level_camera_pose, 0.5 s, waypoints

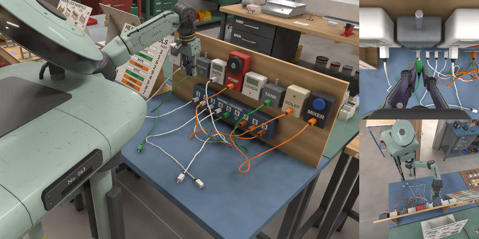R 75 489 1176, 18 97 17, 70 0 -72, 14. Base. Camera 1558, 3 52 85, 100 -5 0
R519622544518597517570500428014 B500500500

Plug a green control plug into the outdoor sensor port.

R521623546519597518569500428000
